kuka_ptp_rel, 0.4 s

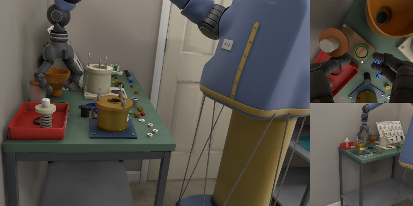R joints 126 29 -141 103 -53 24 -41, 789 -245 77, -1 0 -100, -95 -31 1, 55, tips 0 -40 164, 15 38 165, -15 38 165. Torso joints 626. Camera 1015 742 400, -53 -78 -33, -85 52 13

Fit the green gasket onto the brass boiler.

PTP_REL {A1 -1.36, A2 0.68, A3 1.35, A4 -0.10, A5 -1.10, A6 -1.12, A7 -0.38}
GRIP(54.9)
